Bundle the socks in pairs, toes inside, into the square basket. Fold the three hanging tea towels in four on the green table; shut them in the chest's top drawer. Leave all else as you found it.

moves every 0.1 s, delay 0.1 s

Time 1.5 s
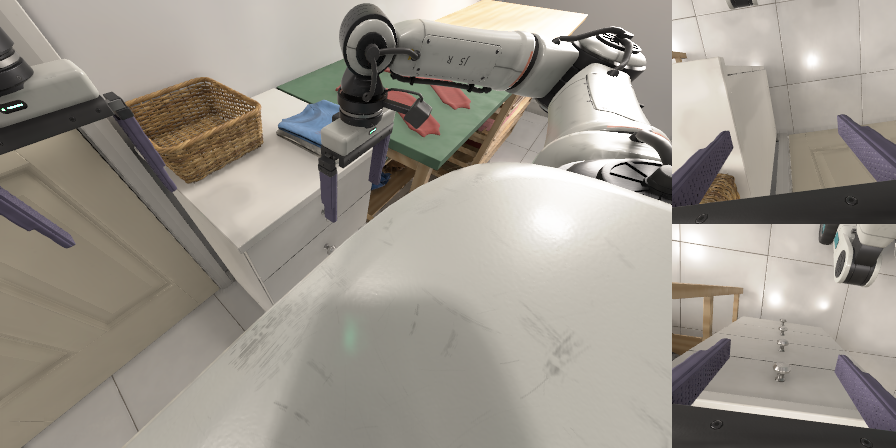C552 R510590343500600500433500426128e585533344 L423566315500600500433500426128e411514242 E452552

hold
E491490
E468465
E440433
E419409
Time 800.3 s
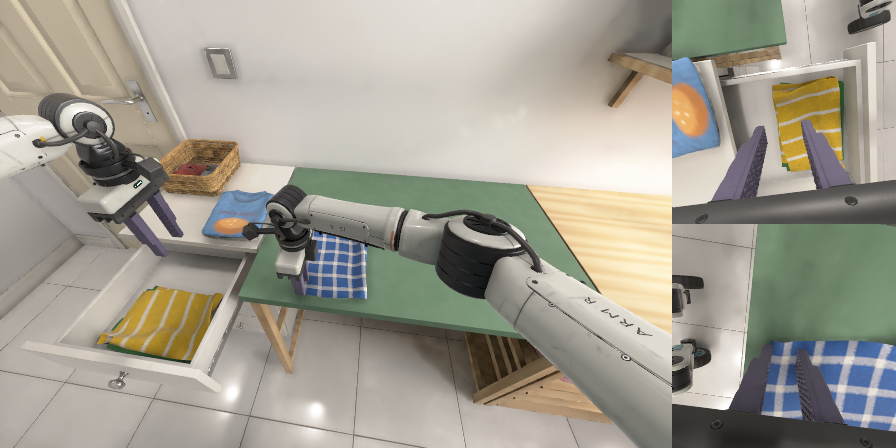C545 R480637338499600500515500599023e544558301 L411600342500600500485500401043e376538275 E500545

R500503501
R500503501499500500494
R500504502
R500503502500500500496
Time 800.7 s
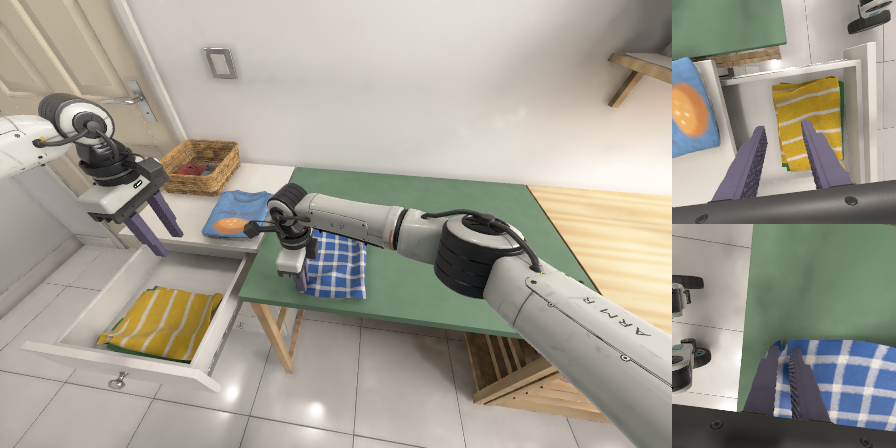C545 R480637339500600499515501599014e543558301 L411600342500600500485500401043e376538275 E500545

hold
R500503501500500500497
R500503502
hold
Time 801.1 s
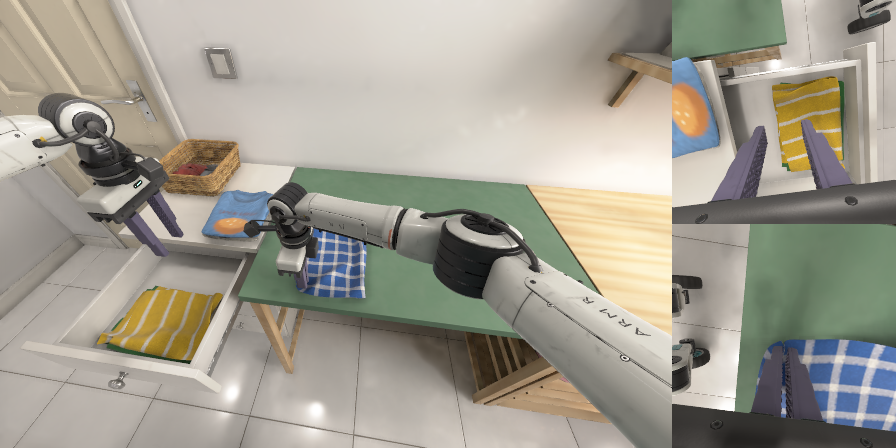C545 R480637340500600500515500599006e543558301 L411600342500600500485500401043e376538275 E500545

hold
R500503501500500500495
hold
hold
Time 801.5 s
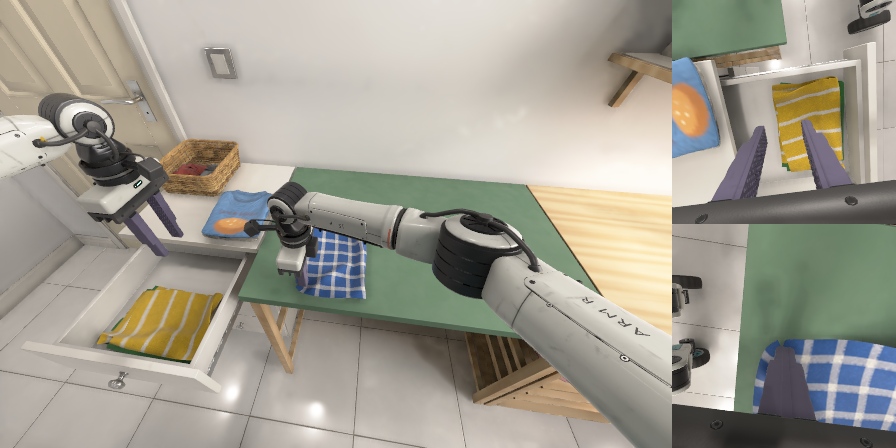C545 R480637340500600500515500599000e543558301 L411600342500600500485500401043e376538275 E500545

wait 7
R500500500
R501499500
R501497500
R500494500
R500492500
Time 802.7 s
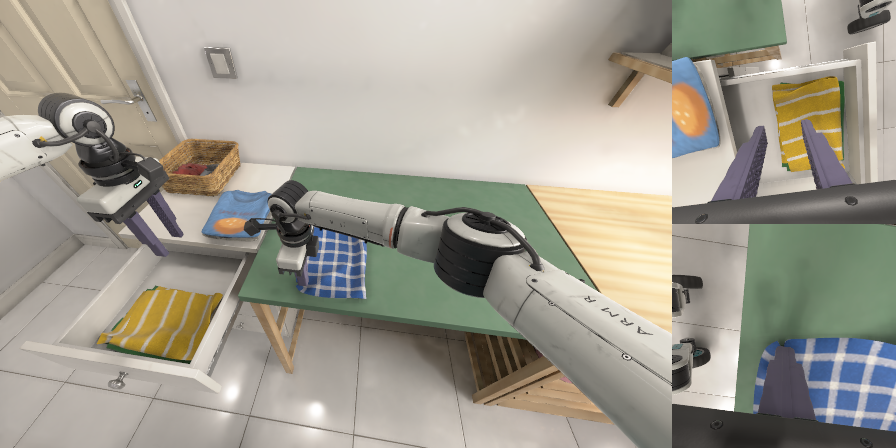C545 R480636340500600500515500599000e543557301 L411600342500600500485500401043e376538275 E500545

R500492500
R500492500
R500492500
R500495500
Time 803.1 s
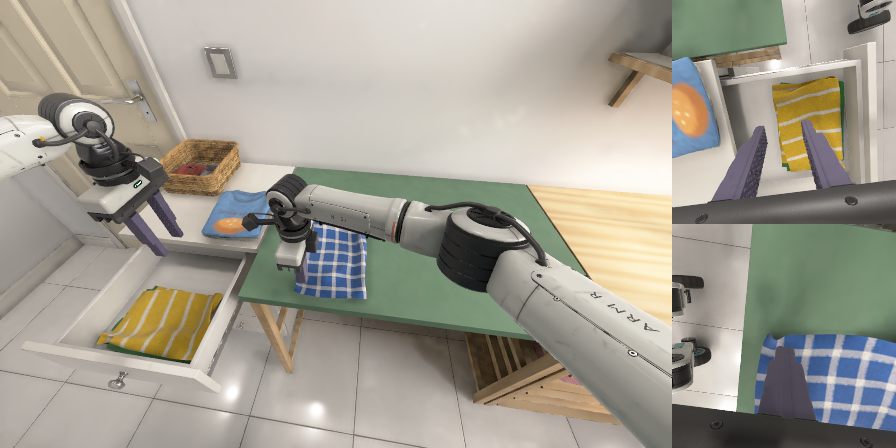C545 R480632340500600500515500599000e544555302 L411600342500600500485500401043e376538275 E500545

hold
hold
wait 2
R500499499500495500510
R500499499500490500500
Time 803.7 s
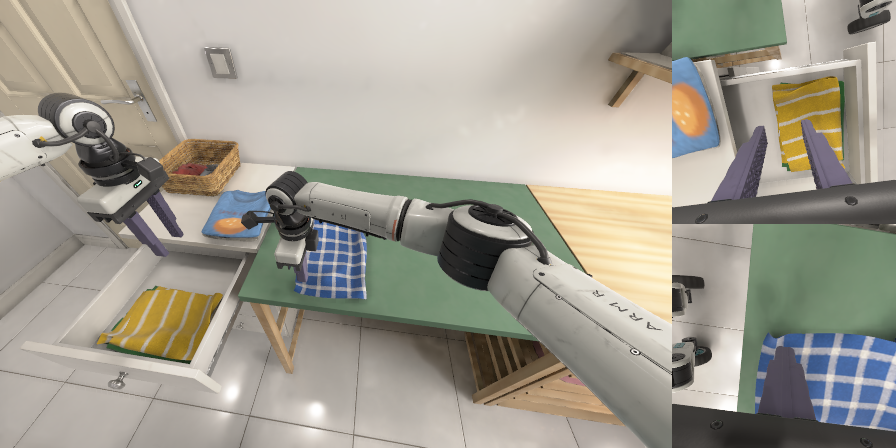C545 R480632340500600500514500599000e544555302 L411600342500600500485500401043e376538275 E500545

R501498499500487500500
R501498499500486500515
R501499499500486500500
R501499498500485500506
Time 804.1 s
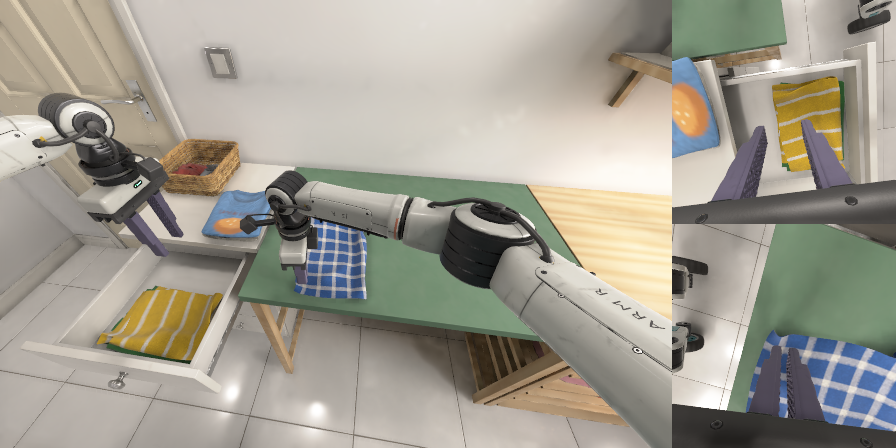C545 R480631339500600500494500600015e545554302 L411600342500600500485500401043e376538275 E500545

R501499498500484500500
R501499499500484500506
R501499499500484500500
R500500498500483500507
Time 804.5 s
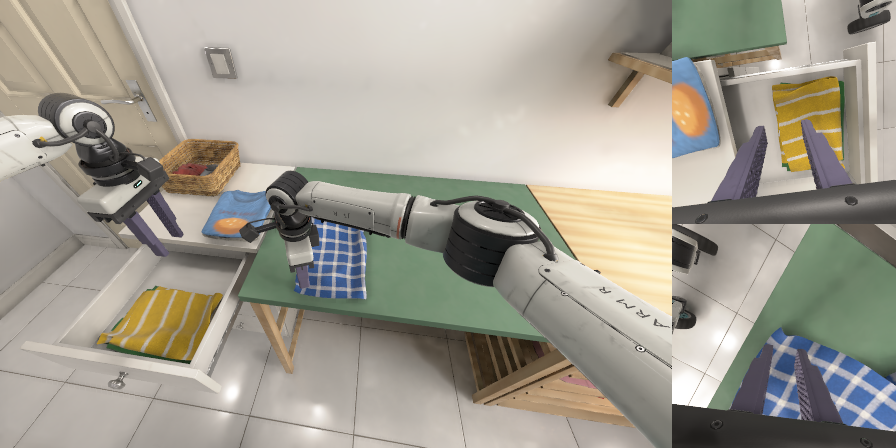C545 R481630339500600500470500595028e546553303 L411600342500600500485500401043e376538275 E500545

R500500497500483500500
R501500497500483500507
R501500498500482500500
R501500499500482500500
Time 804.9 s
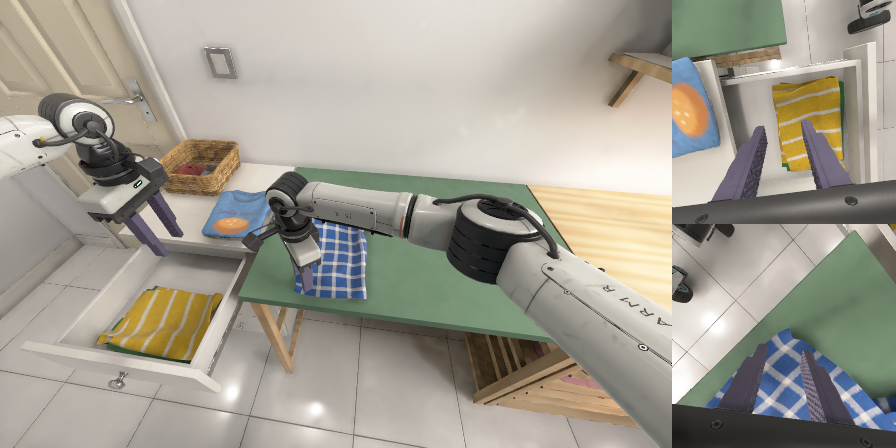C545 R481630337500600500445500584042e547553303 L411600342500600500485500401043e376538275 E500545

R501500498500483500500
R501501498500483500500
R501502499500483500500
R500502498500483500500
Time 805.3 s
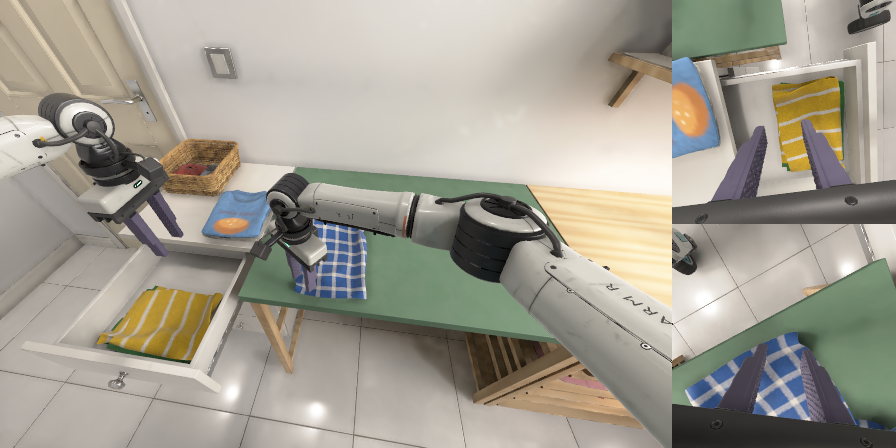C545 R481631337500600500424500566042e548553303 L411600342500600500485500401043e376538275 E500545

R500503498500483500500
R501504498500484500500
R501504498500484500500
R500504498500485500500
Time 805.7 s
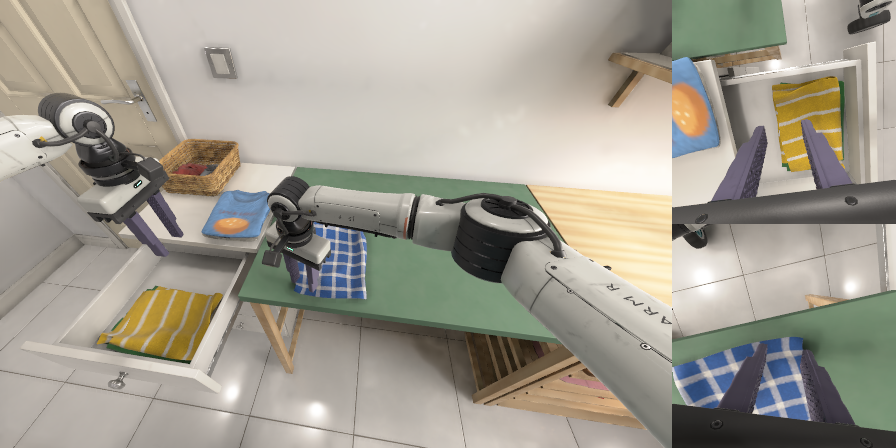C545 R482632336500600500410500544042e549553303 L411600342500600500485500401043e376538275 E500545

R500504498500486500500
R500505498500486500500
R501505499500487500500
R501504499500489500500
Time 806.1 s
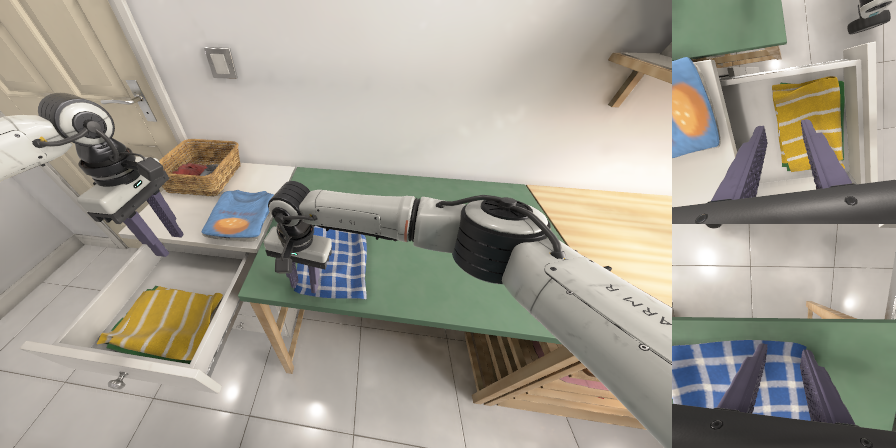C545 R482634335500600500403500523042e549554303 L411600342500600500485500401043e376538275 E500545

R500502499500494500500
hold
hold
R500501500500500500500
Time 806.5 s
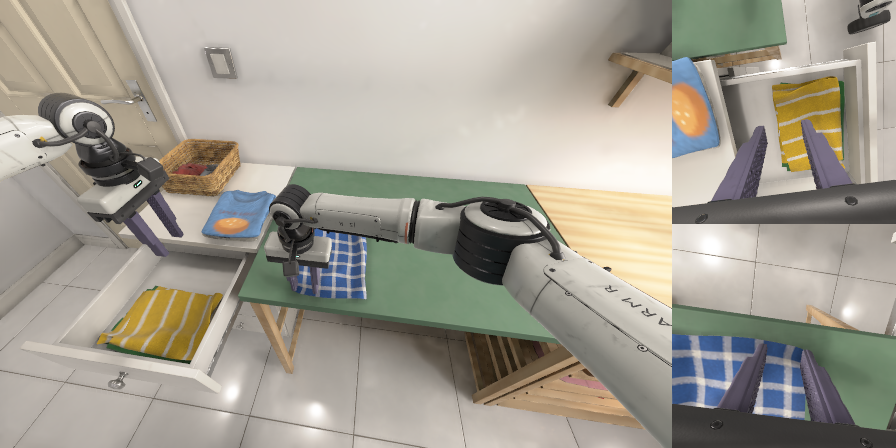C545 R482635335500600500401500515042e549554303 L411600342500600500485500401043e376538275 E500545

R500503500
R500503500
R500503501500500499500
R500503501
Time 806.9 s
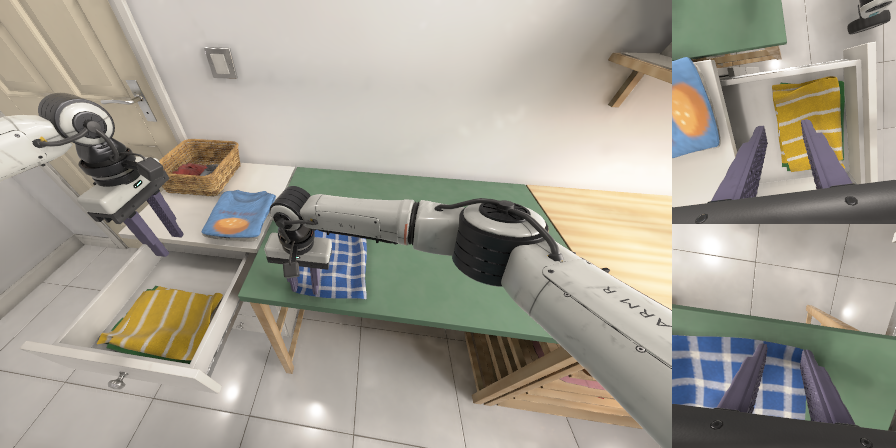C545 R482636335500600500401500515042e548554303 L411600342500600500485500401043e376538275 E500545

R500503500
hold
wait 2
R500501500
R500502500
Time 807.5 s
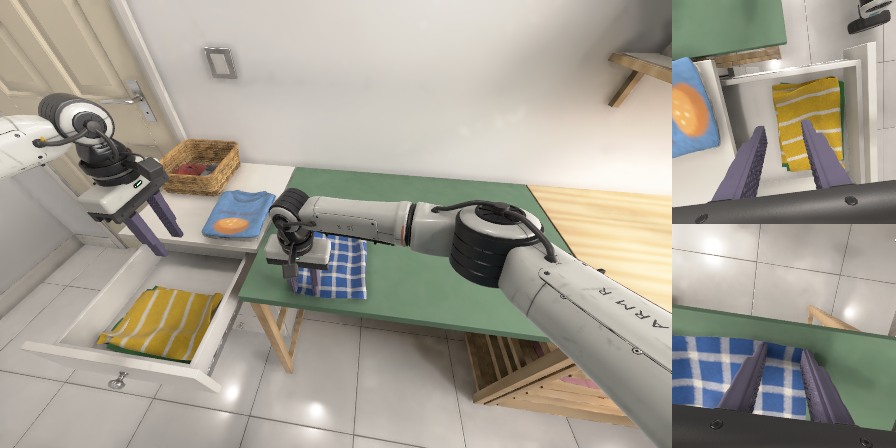C545 R482637335501600500401500515042e548555303 L411600342500600500485500401043e376538275 E500545

R500504500
R500504500
R501505500
R501504500
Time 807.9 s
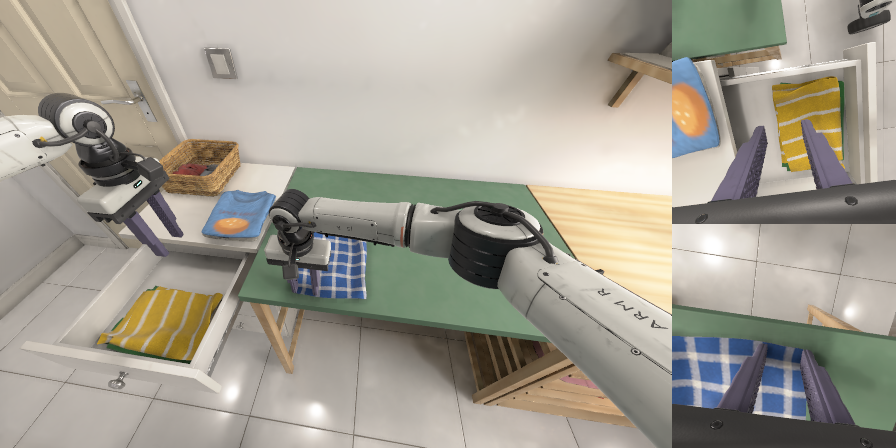C545 R482637335500600500401500515042e548555303 L411600342500600500485500401043e376538275 E500545

hold
hold
hold
R500503500
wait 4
R501503500499499500495
R500503500499499501500
R500504500499500501490
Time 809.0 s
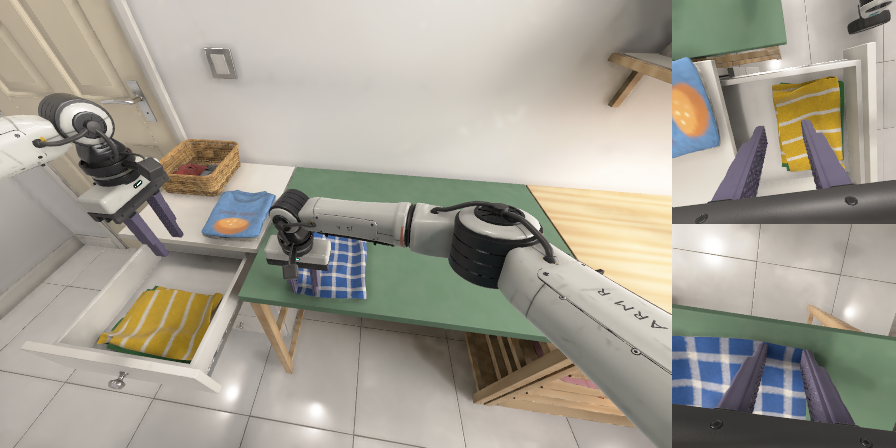C545 R482637335500600500401500514041e548555303 L411600342500600500485500401043e376538275 E500545

hold
hold
R500503499
R500503499500500500494
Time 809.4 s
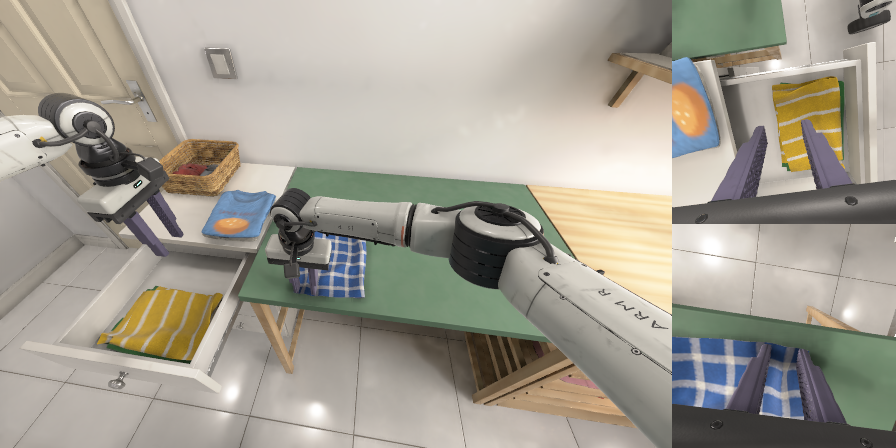C545 R482637335500600500401500514032e548555303 L411600342500600500485500401043e376538275 E500545

hold
hold
R501504500
R501504499499500500494
hold
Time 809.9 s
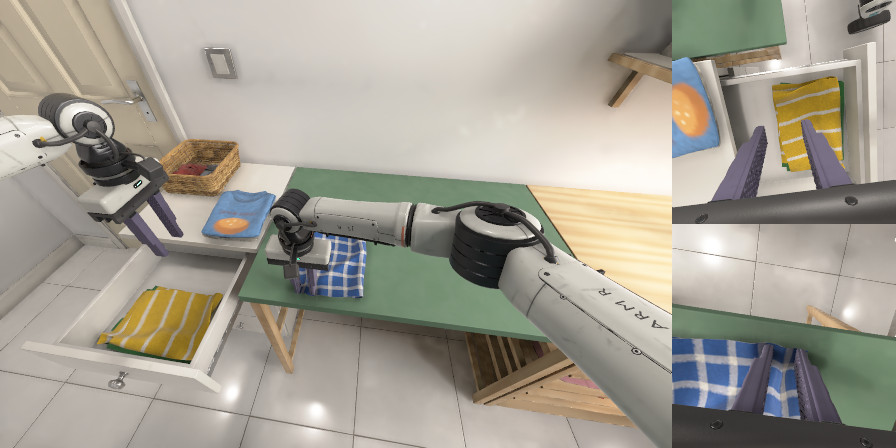C545 R482637335500600500401500514021e548555303 L411600342500600500485500401043e376538275 E500545

R500504499
hold
R500504499500500500494
hold
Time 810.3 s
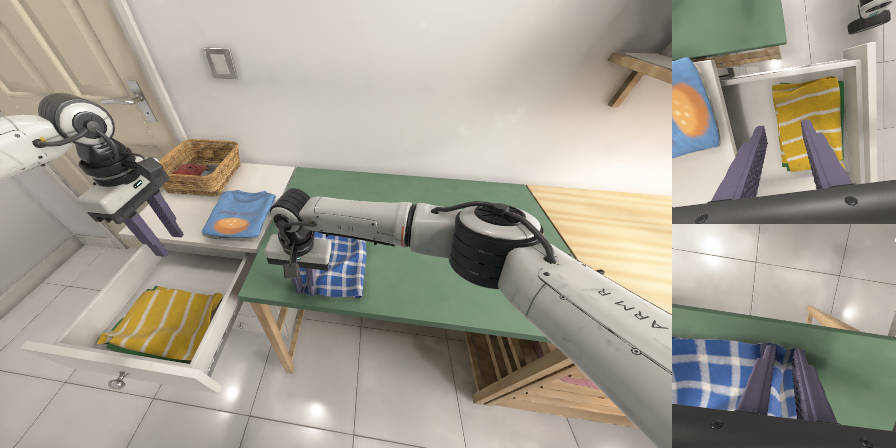C545 R482637335500600500401500514016e548555303 L411600342500600500485500401043e376538275 E500545

hold
hold
R500504499499500500495
hold
hold
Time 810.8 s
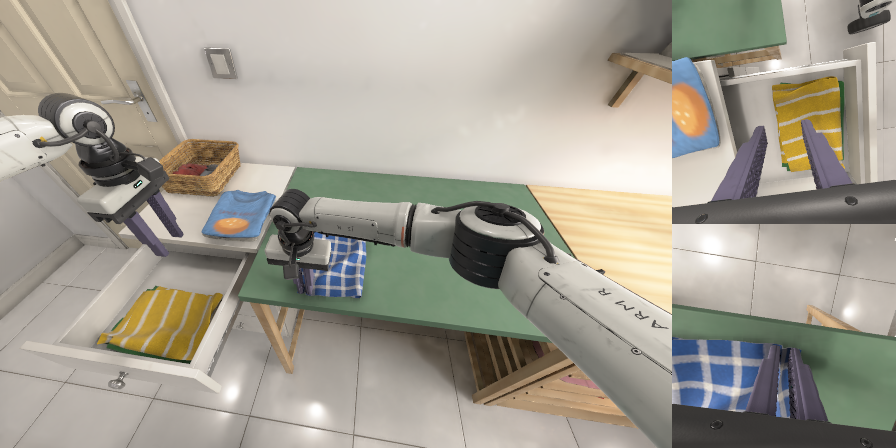C545 R482637335500600500401500515012e548555303 L411600342500600500485500401043e376538275 E500545

hold
R501504499499500500496
hold
hold
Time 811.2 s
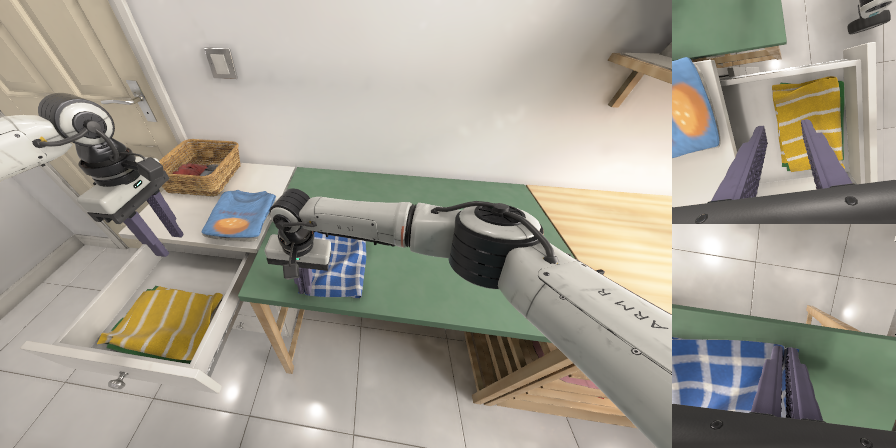C545 R482637335500600500401500515006e548555303 L411600342500600500485500401043e376538275 E500545

hold
R501504500500500500495
hold
R501505500
hold
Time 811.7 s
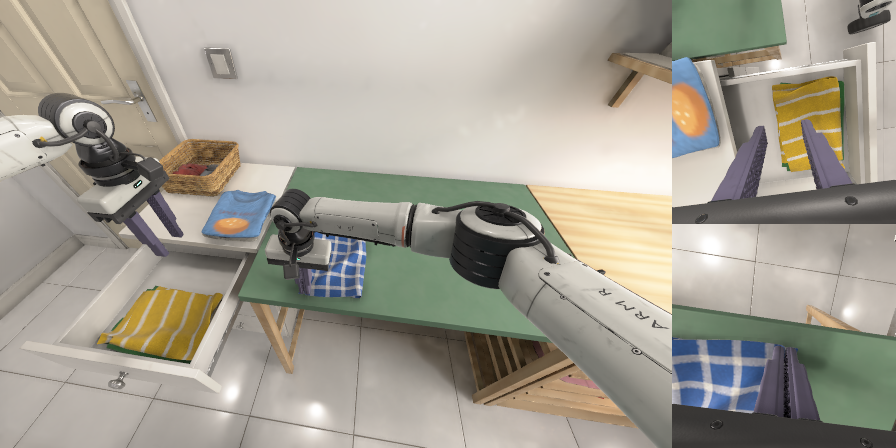C545 R482637335500600500401500515003e548555303 L411600342500600500485500401043e376538275 E500545

R501504499
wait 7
R500500500
R501500500
R501498500499499500500
R501495499
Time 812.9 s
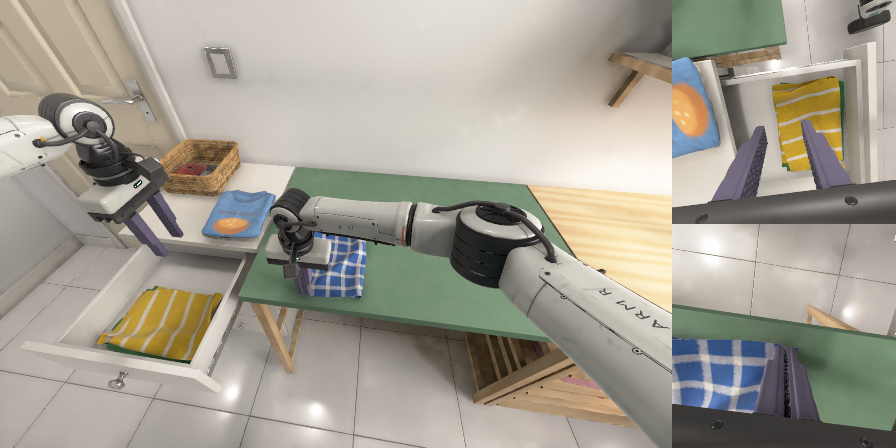C545 R482637335500600500401500514003e548555303 L411600342500600500485500401043e377538275 E500545

R500492500
R499491500
R499491500
R500491500
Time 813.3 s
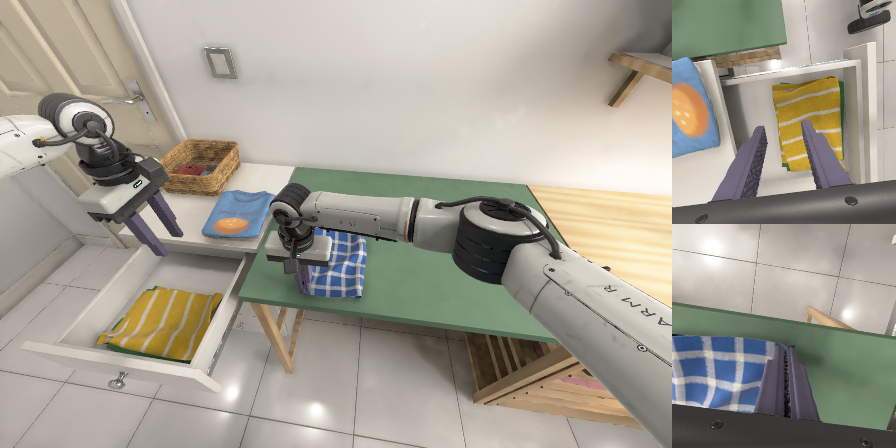C545 R482634335500600499401500514003e549553303 L411600342500600500485500401043e376538275 E500545

R500492500
R500494500
R500497500
R500499500
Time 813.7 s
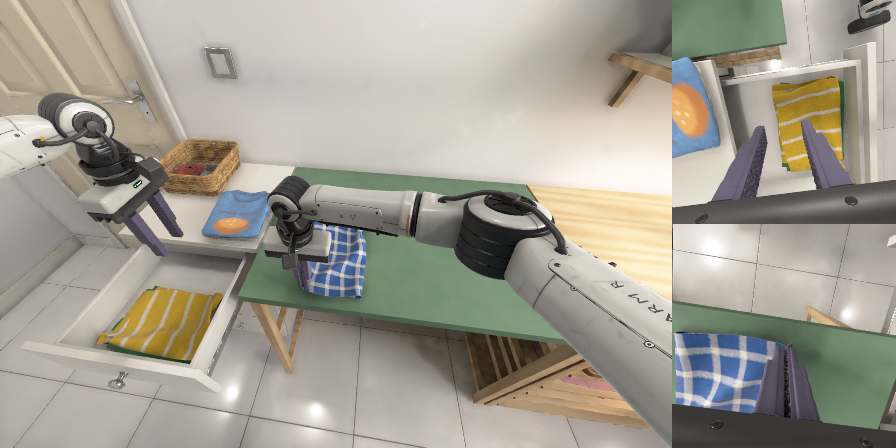C545 R482631335500600499401500514003e549551304 L411600342500600500485500401043e376538275 E500545

hold
hold
R504494500500504500500 L505500501
R507487500500508500500 L511500502
R509485500500510500500 L514500502
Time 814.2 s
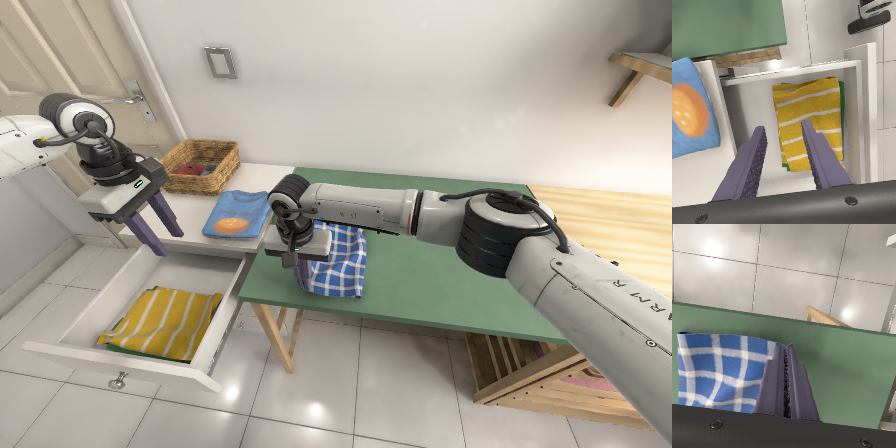C545 R483628335500600500402500518003e551550304 L412600342500600500485500401043e377538276 E500545

R510485500500511500500 L515500503
R511484501500511500500 L515501503
R512485501500511499500 L515501503
R513486501500511499500 L516501502
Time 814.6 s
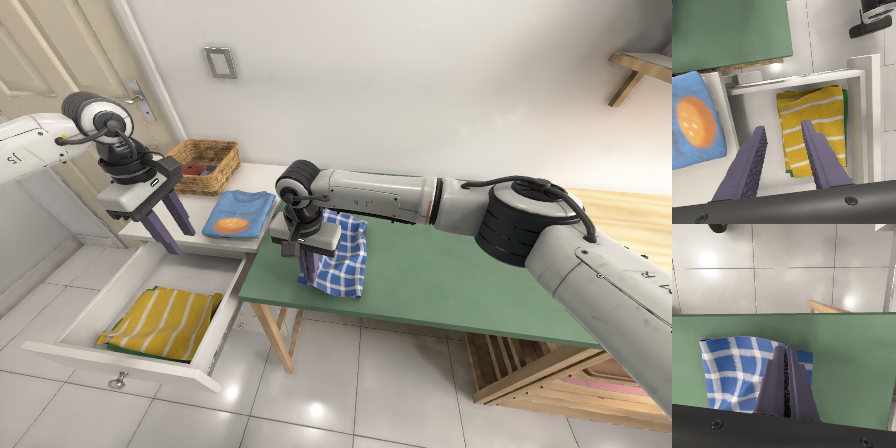C545 R488621335500600500406500534003e557547305 L419601343500600500485500401043e380538280 E500545

R513487500500512500500 L517501502
R514488500500512501500 L517501502
R515489501499513501500 L517502502
R516489501499513502500 L518502502
